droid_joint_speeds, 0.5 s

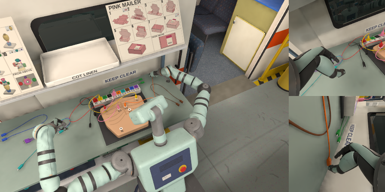R joints 97 76 -65 84 -101 42 115, 766 -283 28, 68 -24 -70, 32 95 -1, 16, tips 13 19 105, 13 59 105, 6 37 62. L joints 124 129 -73 109 141 -84 56, 479 431 180, 9 -42 -91, -98 -21 0, 16, tips 13 -19 104, 13 -59 105, 5 -37 62. Torso joints 57. Base. Camera -226 263 1096, 58 -27 -76, -44 -90 -2

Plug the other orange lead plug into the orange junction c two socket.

[-0.01, -0.06, -0.06, 0.01, -0.33, -0.05, 0.42, 0.80, 0.000, 0.000, 0.000, 0.000, 0.000, 0.000, 0.000, 0.000, 0.000, 0.00, 0.00, 0.00, 0.00, 0.00, 0.00, 0.00, 0.80, 0.000, 0.000, 0.000, 0.000, 0.000, 0.000, 0.000, 0.000, 0.000, 0.000, 0.000, 0.000, 0.000]
